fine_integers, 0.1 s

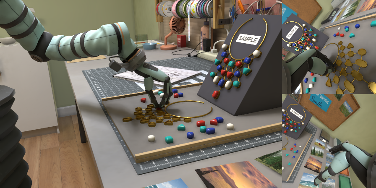R 462 54 326, 0 0 -100, 100 0 0, 81, tips 13 -10 103, 18 89 104, 3 90 105. L 444 315 31, 1 1 -100, -100 -9 -1, 0, tips 13 -34 104, 18 -45 105, 3 -49 106. Camera 485 -395 286, -11 95 -30, 99 10 -7
46192,5449,32600,-22209,-22217,14,8060,1258,-1032,10331,1784,8896,10429,337,8961,10529,44359,31456,3069,-23130,21126,-31,0,1337,-3439,10443,1761,-4462,10461,283,-4856,10610

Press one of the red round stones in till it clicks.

46308,5502,32546,-22207,-22213,25,8060,1258,-1031,10331,1785,8896,10429,337,8961,10529,44231,31494,1747,-23189,21171,41,0,1320,-4068,10261,1744,-4231,10381,332,-4438,10463
